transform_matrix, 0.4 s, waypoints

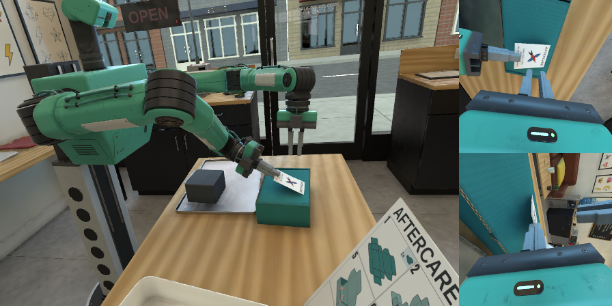R 644 -32 120, 87 -19 -45, 46 0 89, 0. L 704 -26 197, -6 -17 -98, 100 -1 -6, 14. Base. Camera 738 -801 525, -27 88 -38, 96 25 -11
right matrix: 0.171 0.459 0.872 0.644 0.982 -0.005 -0.190 -0.032 -0.083 0.889 -0.451 0.120; gripper: 0.000
left matrix: -0.001 0.998 -0.060 0.704 0.986 -0.009 -0.167 -0.026 -0.167 -0.060 -0.984 0.197; gripper: 0.014
base: 0.000 0.000 0.000

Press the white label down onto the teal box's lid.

right matrix: 0.159 0.462 0.872 0.634 0.984 0.004 -0.181 -0.032 -0.087 0.887 -0.454 0.095
left matrix: -0.001 0.998 -0.061 0.700 0.986 -0.009 -0.168 -0.032 -0.168 -0.060 -0.984 0.140; gripper: 0.015
base: 0.001 0.000 0.000
